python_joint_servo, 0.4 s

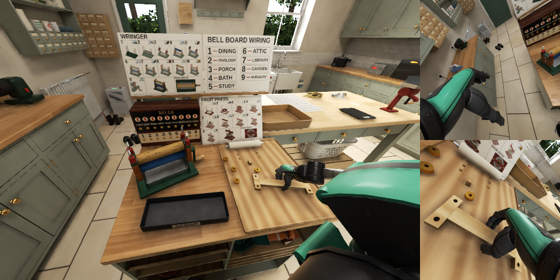R joints 81 112 -120 114 -153 32 -101, 281 -548 22, 0 0 -100, 82 -57 0, 47, tips 15 15 124, 24 77 125, 6 77 126, -10 42 57, -22 41 52. L joints 7 120 24 105 113 -74 26, 419 338 505, 0 0 -100, -100 0 0, 96, tips 15 12 123, 21 -106 124, 4 -106 125, -13 -107 122, -28 -104 102. Torso joints 360. Base. Head -29 35. Camera 90 -43 573, 70 -40 -59, -49 -87 1
right.servo_j([1.415, 1.958, -2.102, 1.997, -2.677, 0.550, -1.768])
right.gripper.move(0.047)
right.move_thumb(0.015, 0.015, 0.124)
right.move_index(0.024, 0.077, 0.125)
right.move_middle(0.006, 0.077, 0.126)
right.move_ring(-0.010, 0.042, 0.057)
right.move_little(-0.022, 0.041, 0.052)
left.servo_j([0.126, 2.098, 0.428, 1.825, 1.971, -1.298, 0.450])
left.gripper.move(0.096)
left.move_thumb(0.015, 0.012, 0.123)
left.move_index(0.021, -0.106, 0.124)
left.move_middle(0.004, -0.106, 0.125)
left.move_ring(-0.013, -0.107, 0.122)
left.move_little(-0.028, -0.104, 0.102)
torso.move(0.360)
base.move(0.000, 0.000, 0.000)
head.move(-0.512, 0.609)

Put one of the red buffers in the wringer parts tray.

right.gripper.move(0.058)
right.move_thumb(0.015, 0.010, 0.124)
right.move_index(0.023, 0.083, 0.125)
right.move_middle(0.006, 0.083, 0.125)
right.move_ring(-0.010, 0.040, 0.065)
right.move_little(-0.021, 0.040, 0.058)
